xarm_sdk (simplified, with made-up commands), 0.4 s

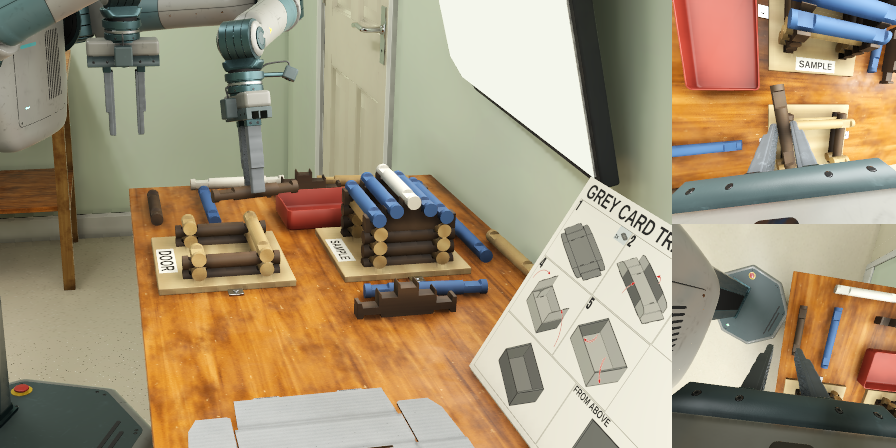R 264 59 176, 0 0 -100, 92 39 0, 40. L 530 -17 104, 14 -21 -97, 53 -81 26, 24. Base. Camera 956 -1640 620, -16 93 -33, 98 17 2
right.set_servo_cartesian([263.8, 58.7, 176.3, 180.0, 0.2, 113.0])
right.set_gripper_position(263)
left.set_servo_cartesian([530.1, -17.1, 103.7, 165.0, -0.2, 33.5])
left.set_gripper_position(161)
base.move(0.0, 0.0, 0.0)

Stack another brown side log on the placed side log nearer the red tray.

right.set_servo_cartesian([263.9, 58.5, 176.3, 180.0, 0.2, 113.0])
left.set_servo_cartesian([480.8, -66.8, 93.5, 165.2, -0.1, 23.3])
left.set_gripper_position(0)
base.move(0.1, 0.0, 0.0)
